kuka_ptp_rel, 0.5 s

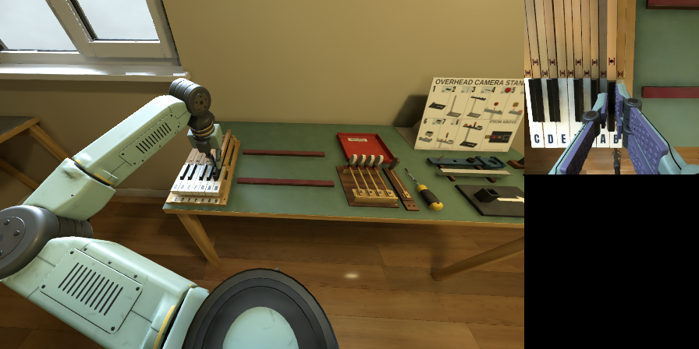R joints -75 96 74 109 84 94 -32, 695 151 103, 18 -2 -98, -6 -100 1, 9. Torso joints 568. Camera 236 -2 518, 69 -1 -73, -2 -100 0

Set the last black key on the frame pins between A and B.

PTP_REL {A1 -0.76, A2 -0.94, A3 0.74, A4 1.58, A5 1.44, A6 -1.36, A7 -0.48}
GRIP(0.4)
